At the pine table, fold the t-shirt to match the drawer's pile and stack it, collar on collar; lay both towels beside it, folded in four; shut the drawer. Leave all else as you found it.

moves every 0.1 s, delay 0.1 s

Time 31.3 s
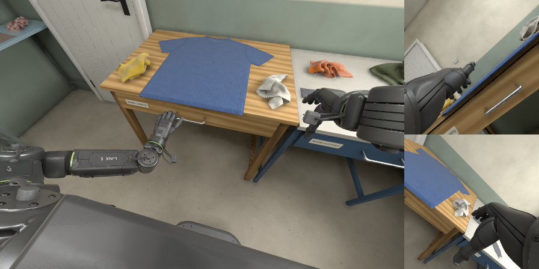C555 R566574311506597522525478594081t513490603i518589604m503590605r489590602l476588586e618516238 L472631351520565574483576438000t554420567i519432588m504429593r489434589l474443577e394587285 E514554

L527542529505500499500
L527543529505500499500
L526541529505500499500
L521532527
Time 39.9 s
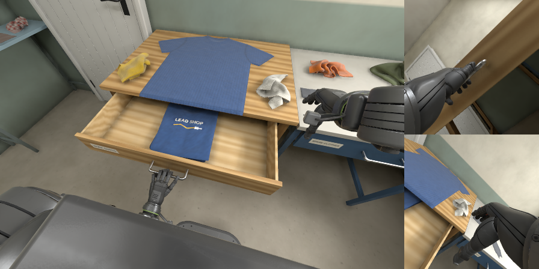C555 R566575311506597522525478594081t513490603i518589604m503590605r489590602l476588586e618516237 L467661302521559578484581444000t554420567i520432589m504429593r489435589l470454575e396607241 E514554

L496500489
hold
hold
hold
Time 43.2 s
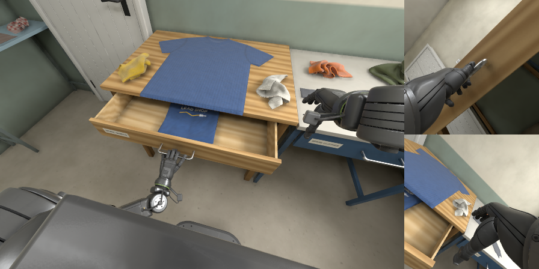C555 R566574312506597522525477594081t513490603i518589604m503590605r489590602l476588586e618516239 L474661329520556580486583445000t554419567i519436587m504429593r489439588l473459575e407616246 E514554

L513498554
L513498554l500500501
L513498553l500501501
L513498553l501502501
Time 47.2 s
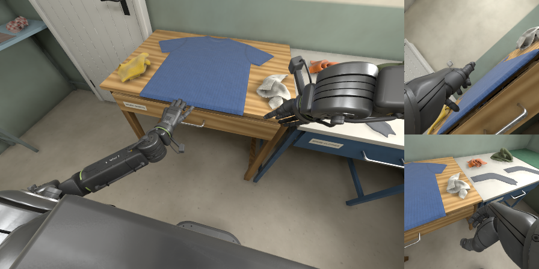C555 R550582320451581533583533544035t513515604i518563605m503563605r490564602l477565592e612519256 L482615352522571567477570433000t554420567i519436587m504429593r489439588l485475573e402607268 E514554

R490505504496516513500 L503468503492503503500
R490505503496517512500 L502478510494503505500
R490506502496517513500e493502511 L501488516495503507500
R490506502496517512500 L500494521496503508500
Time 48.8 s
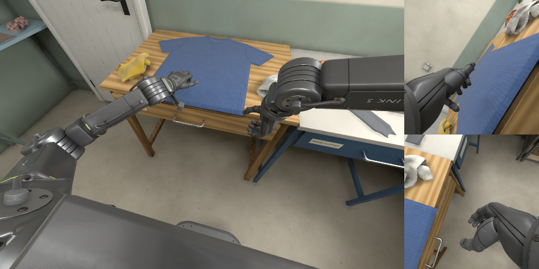C555 R536590324451563560558575469035t513515604i518563605m503563605r490564602l477565592e605526270 L483604376502588548450543424000t554420567i519436587m504429593r489439588l485475573e407590297 E514554

R489507497492518510500e492503509 L500496522496503508500
R489506497492518509500 L500497522496503508500
R489506497492518509500 L500496522497503508500
R489506496492518508500 L501497522497502508500
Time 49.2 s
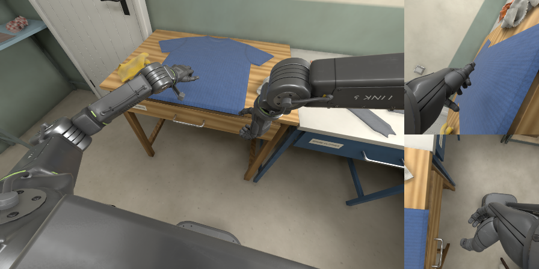C555 R533593324457563564541577452035t513515604i518563605m503563605r490564602l477565592e602527272 L482603384495590544444534424000t554420567i519436587m504429593r489439588l485475573e411586303 E514554

R489507496492519508500 L501497523497502508500
R488507495491519508500 L501497523497502508500
R488506495491518508500 L500496523497503509500
R488506494491518508500 L500496522497503509500
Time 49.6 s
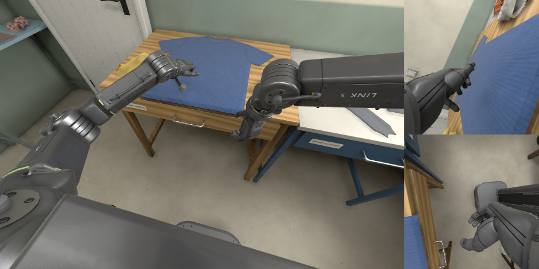C555 R529595323465566566522575437035t513515604i518563605m503563605r490564602l477565592e600528275 L482603392488590541440526425000t554420567i519436587m504429593r489439588l485475573e417583308 E514554

R488506494490518507500 L500496522497503508500
R487506494490519507500 L501497522497502508500
R487506493490519507500 L501497523497502508500
R487505493490518507500 L501497522497502508500
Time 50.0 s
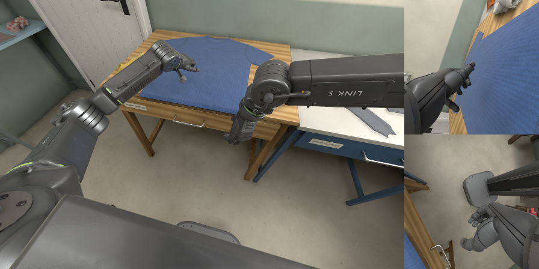C555 R525598321473571565501568427035t513515604i518563605m503563605r490564602l477565592e598531278 L482602400480590538435517426000t554420567i519436587m504429593r489439588l485475573e423580313 E514554

R487505492489518506500 L501497522497503508500
R487505491488518506500 L500496522497503508500
R486505491488518505500 L500496522497503509500
R486504491488518505500 L500497523497502509500
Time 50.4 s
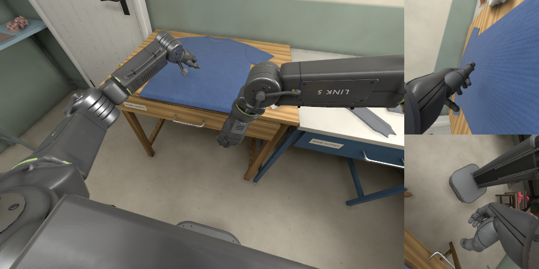C555 R521600319482577561481558421035t513515604i518563605m503563605r490564602l477565592e595532280 L482601407473590535432507427000t554420567i519436587m504429593r489439588l485475573e431575317 E514554

R486503491488518505500 L501497518497502507500
R486503491488518505500e492503506
R486503490487518505500 L500498504
R485503489487518504500
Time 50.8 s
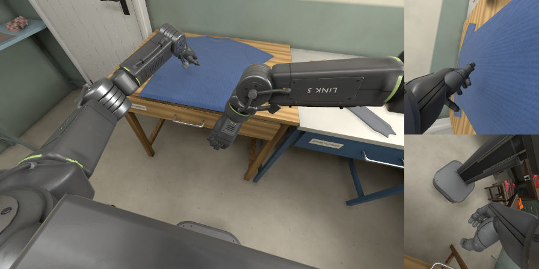C555 R516601316489584552461545420035t513515604i518563605m503563605r490564602l477565592e592534283 L482601413467589532430500429000t554420567i519436587m504429593r489439588l485475573e440570320 E514554

R484502489486518504500 L500499499
R485501490486518503500
R485501490486518503500
R485500489486517503500
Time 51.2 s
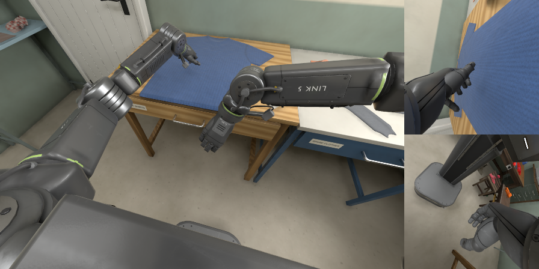C555 R512602313495591540443531424035t513515604i518563605m503563605r490564602l477565592e590535285 L482601413467589533430500429000t554420567i519436587m504429593r489439588l485475573e441570320 E514554

R485500489485517503500
R485499488484517502500
R484499488484517502500
R484498488484516502500
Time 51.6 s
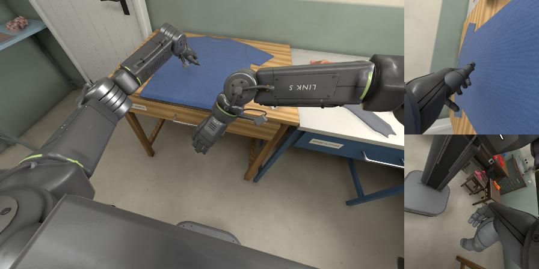C555 R507603309499597524428516432035t513515604i518563605m503563605r490564602l477565592e587537286 L482601413467589533430500429000t554420567i519436587m504429593r489439588l485475573e441570320 E514554

R484498489484516502500
R484497489484516501500
R487497491486513501500
R492497493491508500500
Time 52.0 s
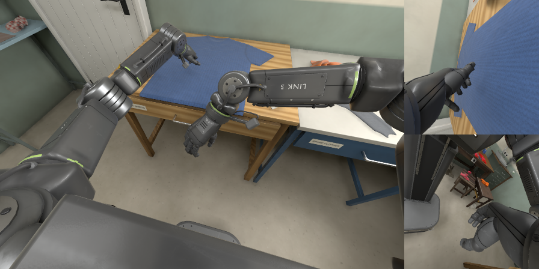C555 R501602305500600506417504445035t513515604i518563605m503563605r490564602l477565592e585539288 L482601413467589533430500429000t554420567i519436587m504429593r489439588l485475573e441570320 E514554

hold
hold
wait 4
R501500498 L501499497
hold
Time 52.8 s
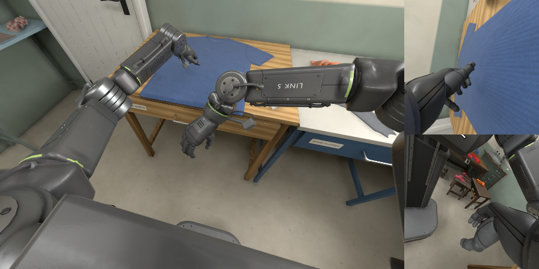C555 R500602303500600500414500449035t513515604i518563605m503563605r490564602l477565592e583539289 L482601413467589533430500429000t554420567i519436587m504429593r489439588l485475573e441570320 E514554

hold
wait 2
Lt502502501i500499502
Lt510519512i499495510m500498503r500499502l499499501
Lt505545528i499485517m500492507r500493508l495494508
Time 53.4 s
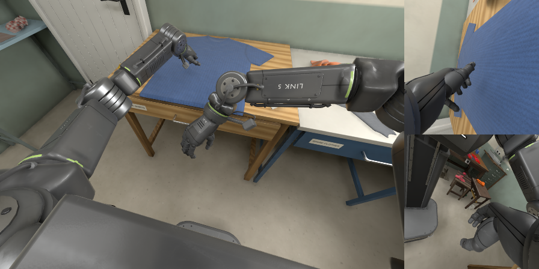C555 R500602303500600500414500449035t513515604i518563605m503563605r490564602l477565592e584539289 L482601413467589533430500429000t555421568i519435588m504429594r489439588l485475573e441570320 E514554

Lt482568535i499476513m499487509r500482513l488477518
Lt455569526i499482506m499488508r501475511l490452516
Lt455551511r501482506l496447506
Lt473528500m500495502l505460495
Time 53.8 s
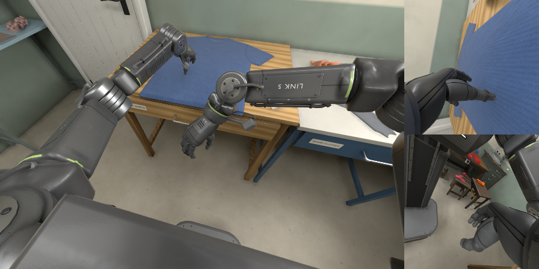C555 R500602303500600500414500449035t513515604i518563605m503563605r490564602l477565592e584539289 L482601413467589533430500429066t534491606i518411604m503415604r489417602l471442594e441570320 E514554

Lt491513497m500496501r500496500
Lt494505498l503492496
hold
Ll501498499 B503501497
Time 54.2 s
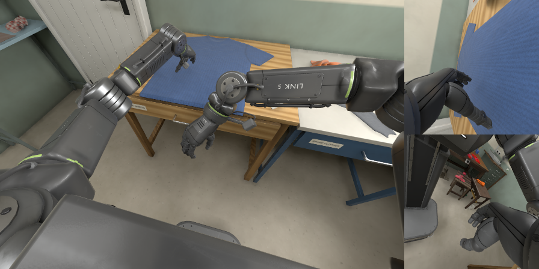C555 R500602303500600500414500449035t513515604i518563605m503563605r490564602l477565592e584539289 L482601413467589533430500429081t515510603i518411604m503410605r489411602l476414586e441570320 E514554

B509504490
B517509482
B525512475
B531515468
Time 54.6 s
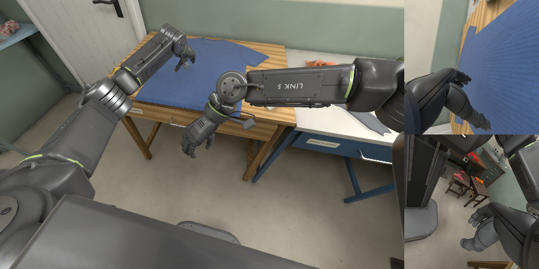C555 R500602304500600500414501449035t513515604i518563605m503563605r490564602l477565592e583540289 L482601414467589533430500429081t513511603i518411604m503410605r489410602l477412586e440570319 E514555

B537518461
B543520455
B547521450
B551523447
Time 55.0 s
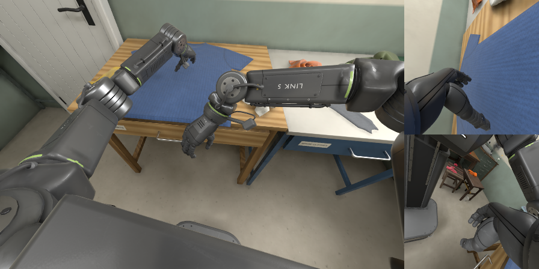C555 R500602304501600500414501449035t513515604i518563605m503563605r490564602l477565592e583540288 L482601413467589533430500429081t513511603i518411604m503410605r489410602l477412586e440570317 E514554

L501499499 B553524445
R501499499 B555525443
B555525442
B554524443
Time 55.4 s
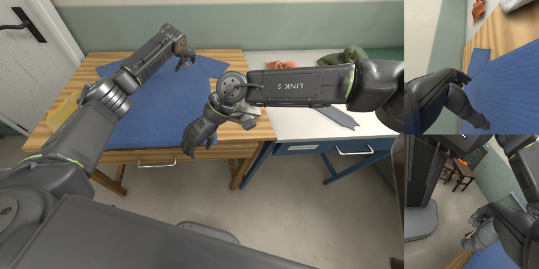C555 R500602303501600500414501449035t513515604i518563605m503563605r490564602l477565592e583539287 L482601413467589532430500429081t513511603i518411604m503410605r489410602l477412586e440570316 E514554

B552523446
B549522449
B545521453
B539519458
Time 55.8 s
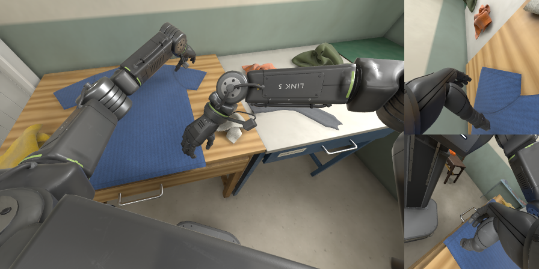C555 R500602303500600500414500449035t513515604i518563605m503563605r490564602l477565592e583539287 L482601413467589532430500429081t513511603i518411604m503410605r489410602l477412586e439570316 E514554

B534516464
B527513471
B520510479
B513506487
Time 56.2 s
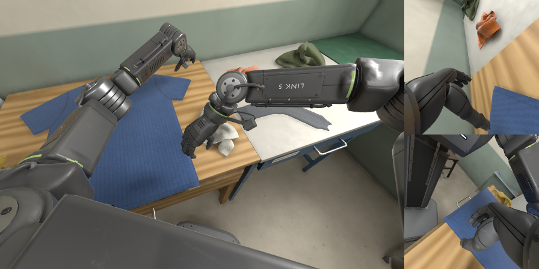C556 R500602303500600500414500449035t513515604i518563605m503563605r490564602l477565592e584539287 L482601413467589532430500429081t513511603i518411604m503410605r489410602l477412586e440570318 E514554

B506503494
hold
hold
hold
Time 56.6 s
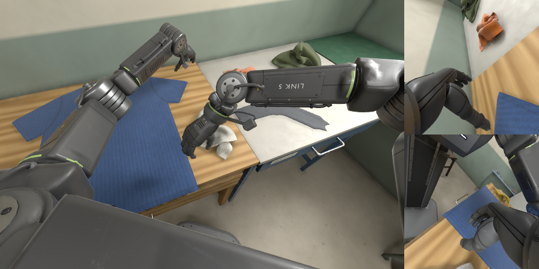C555 R500602303500600500414501449035t513515604i518563605m503563605r490564602l477565592e584539288 L482601413467589533430500429081t513511603i518411604m503410605r489410602l477412586e440570320 E514554

hold
hold
hold
hold
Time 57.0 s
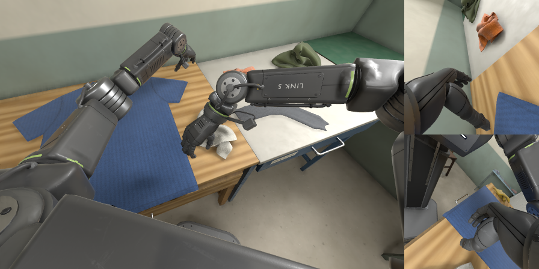C555 R500602303500600500414500449035t513515604i518563605m503563605r490564602l477565592e584539288 L482601413467589532430500429081t513511603i518411604m503410605r489410602l477412586e441570320 E514554

hold
hold
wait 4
R496504494500501500500t500503500i500498500m500497500r500497500l500498500 L499504498501501499500t500492501i500506501m500503500r500504500l500502501
R492509490t500504500m500499500r500496500l500497500 L497509499t500486501i500512501m500509500r500509500l500506503
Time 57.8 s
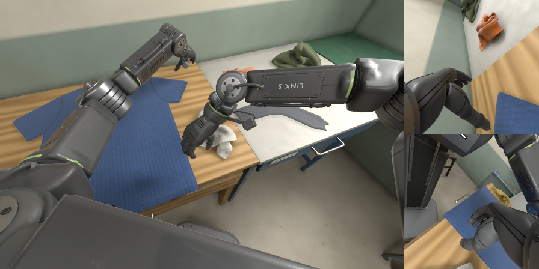C555 R500602303500600500414500449035t513515604i518563605m503563605r490564602l477565592e584539289 L482601413467589533430500429081t513511603i518411604m503410605r489410602l477412586e441570320 E514554

R489513486500502500500t501514497i500493499m500497499 L495513499501502499500t500484501i500515501m500512500r500513500l500508504
R488515485t500501500i500499500m499500500 L494514499501502498500t500486500i500512500m500512500r500513500
R488515485500502501500t500508499i500496500m500497500 L494515499501503498500t500487500i500512500m500512500r500513500l500506503
R488514484500502501500t499495502i500501501m500499501 L494516499502503498500t500487500i500512500m500512500r500513500l500509502
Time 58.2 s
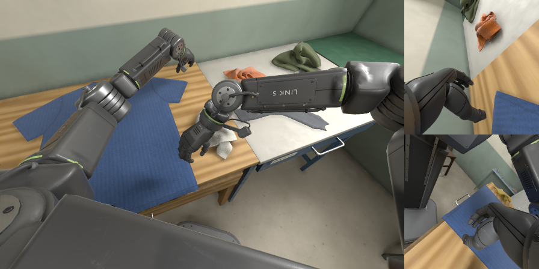C555 R497605300501600500413501451023t513524603i518559605m503561605r490560602l477562592e582540289 L481605413469589534429502430058t513494604i518426605m503422605r489423602l477420589e439572319 E514554

R488514484 L495515500t500494500i500511500m500512500r500512500l500513502
R488514485500502500500t500495501 L495515499502502498500t500496500i500505500m500511500r500505500l500514501
R488515485500502500500 L495515499501502498500t500498500i500503500m500505500r500505500l500505500
R488515485500502500500 L495515499501503498500m500504500l500504500
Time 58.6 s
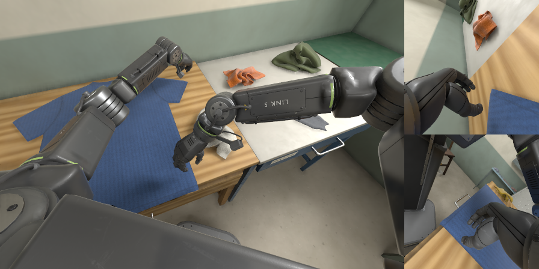C555 R493610295500600500412500452027t512520605i518559606m503560606r490560602l477562592e579541291 L479610414472589536427504432034t513484604i517439605m503436605r490437602l476433592e437575318 E514554

R491513489 L496514499t500499500i500502500m500501500l500503500
R496511493 L498511499t500492499i500506499m500504499
R499509497500501501500 L500509499t500499500i500501500m500501500
R501509498 L501509498i500499500
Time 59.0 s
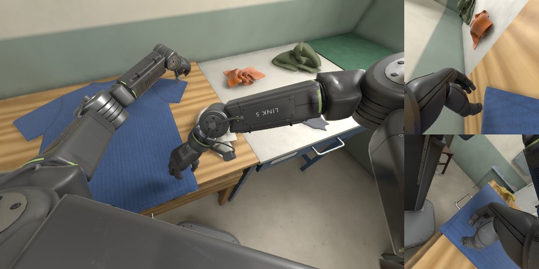C555 R489615292500600500411500454028t513519605i518559606m503560606r490560602l477562592e575542292 L477615414474589538425506434028t513481604i517441605m503440605r490440602l476438592e436578317 E514554

R501510499 L501509498
R501510499 L501508498
R500509499 L501508499
R500509499 L501508499
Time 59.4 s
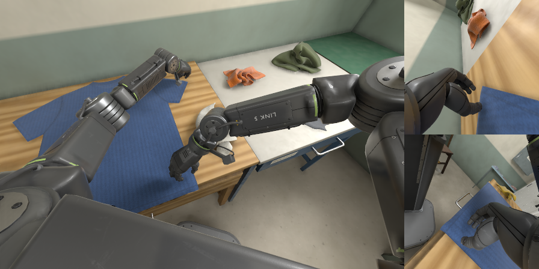C555 R489618292500600500411500454028t513519605i518559606m503560606r490560602l477562592e575544293 L477618414474589538425506434028t513481604i517441605m503441605r490440602l476438592e437579317 E514554

R500509499 L501509498
R501509499 L500508498
L500505498
R501503498
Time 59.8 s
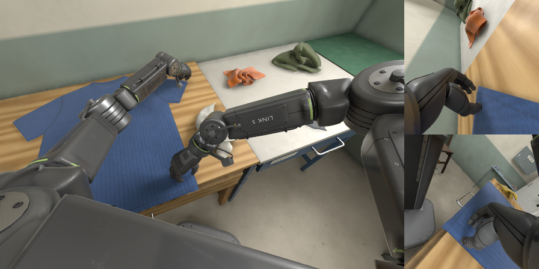C555 R489622292500600500411499454028t513519605i518559606m503560606r490560602l477562592e574545293 L478621414474589538425506434028t513481604i517441605m503441605r490440602l476438592e438580317 E514554

hold
hold
hold
R500501499 L500501498
R500503499 L500503497
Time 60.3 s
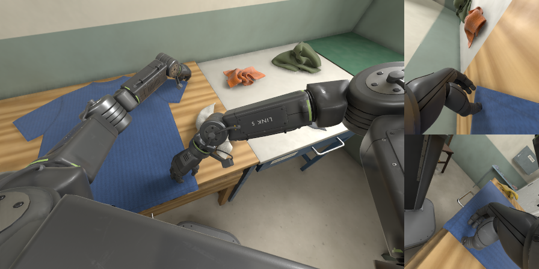C555 R489622292500600500411500454028t513519605i518559606m503560606r490560602l477562592e574546293 L477622414474589538425506434028t513481604i517441605m503441605r490440602l476438592e438580316 E514554

R500505499 L499505496
R500505499 L499504496
R500504499 L499503497
hold
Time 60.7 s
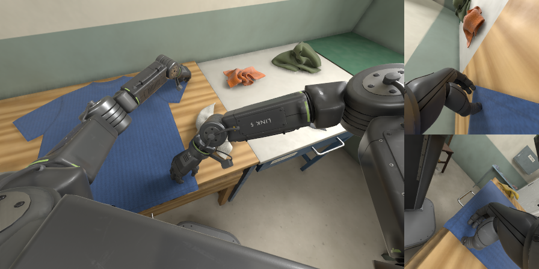C555 R489624292500600500411499454028t513519605i518559606m503560605r490560602l477562592e574547293 L477624413474589538425506434028t513481604i517441605m503441605r490440602l476438592e437581316 E514554

Ri500501500
hold
hold
R500502499t500506500i500495500m500495500r500495500l500496500 L499500498t501496500i500505500m500505500r500505500l501504500
R499502498
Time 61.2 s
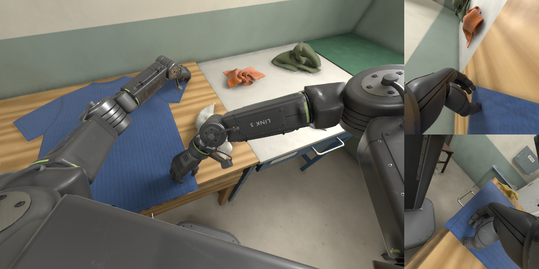C555 R489624292499600500411499454027t513519605i518559605m503559605r490560602l477562592e574547294 L477624413474589538425506434028t512481604i517440605m503441605r490440602l476438592e437582316 E514554

R498502498t500506500i500495500m500495500r500495500l500496500 L498500497i500505500m500505500r500505500l500505500
R498502498t500506500i500494500m500495500r500495500l500495500 L498500497t500496500i500505500m500505500r500505500l500505500
R498502498t500506500i500495500m500495500r500495500l500495500 L498501496i500505500m500505500r500505500l500506500
R498502498t500506500i500494500m500495500r500495500l500495500 L498501496t500497501i500506500m500506500r500505500l500506500
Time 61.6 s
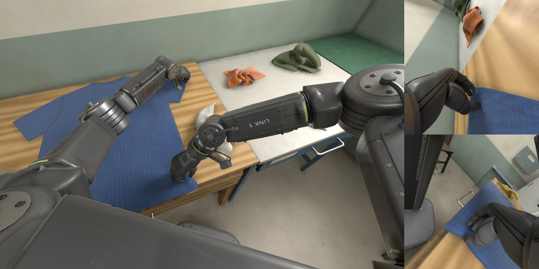C555 R488624291499600500411499454015t513526605i518553606m503553605r490553602l477556592e573547294 L476624413474589538425506434017t512476604i517446606m503447606r490447602l477445592e436582316 E514554

R498502498t500507500i500494500m500495500r500494500l500494500 L498501496t500497501i501506500m500506500r500505500l500506500
R499502498t500507499i500494500m500495500r500494500l500494500 L497501496t500496500i501506500m500506500r500505500l500506500
R499502498t500508499i500493500m500495500r500494500l500494500 Lt500494500i500507500m500506500r500505500l500506500
R499502498t500508499i500493499m500494500r500494500l500494500 L497502497t500494500i500507500m500506500r500505500l500506499
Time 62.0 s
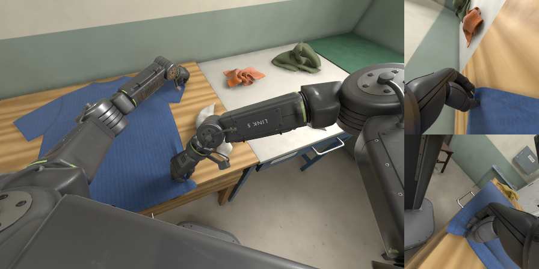C555 R487624291499600500411499454004t513531605i518547606m503548605r490546603l477549592e572547294 L476624412474589538425507434006t512472605i518451606m503455606r489453602l476452592e435582316 E514554

Ri500495499m500494500r500494500l500494500 L498502497t500494500i500508499m500506500r500505500l500506499
Rt500504498i500499499m500494499r500494499l500494500 Lt500494499i500508497m500505499r500505500l501505500
Rt500505498i500498499m500497499l501495500 Lt500493500i500504499r500505500
Rt501519493i499490496m501496497 Lt501493499i500502499
